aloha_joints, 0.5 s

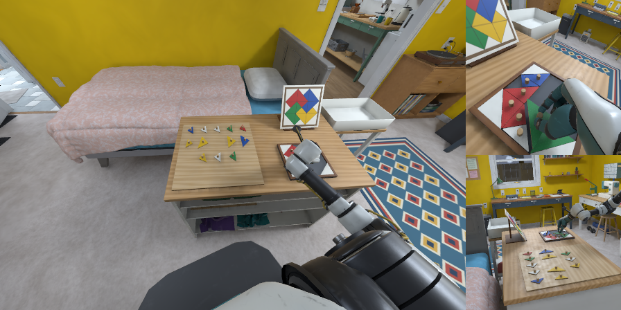R joints -4 47 105 4 -82 115, 420 -547 56, 40 -2 -92, -6 -100 0, 2, tips 15 34 124, 16 58 126, 6 44 72, -10 40 64, -22 40 58. Torso joints 300. Base. Camera 99 -37 636, 59 -27 -76, -39 -92 2
[-0.076, 0.823, 1.827, 0.078, -1.430, 2.003, 0.02, 0.015, 0.034, 0.124, 0.016, 0.058, 0.126, 0.006, 0.044, 0.072, -0.010, 0.040, 0.064, -0.022, 0.040, 0.058, 0.300, 0.000, 0.000, 0.000]

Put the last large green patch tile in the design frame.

[-0.082, 0.800, 1.785, 0.080, -1.369, 2.024, 0.00, 0.015, 0.036, 0.124, 0.016, 0.056, 0.125, 0.006, 0.043, 0.072, -0.010, 0.040, 0.064, -0.021, 0.040, 0.058, 0.300, 0.000, 0.000, 0.000]
